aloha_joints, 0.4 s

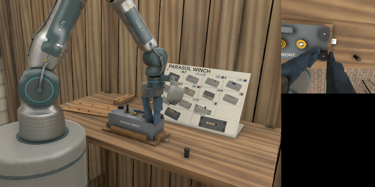R joints 26 18 127 -8 33 161, 402 -203 96, 1 -9 -100, 0 -100 9, 26. Torso joints 169. Base. Camera -322 -802 465, 70 66 -27, 70 -72 4
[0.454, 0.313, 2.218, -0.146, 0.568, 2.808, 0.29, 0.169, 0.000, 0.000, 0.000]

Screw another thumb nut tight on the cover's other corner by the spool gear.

[0.453, 0.312, 2.213, -0.145, 0.578, 2.832, 0.40, 0.169, 0.000, 0.000, 0.000]
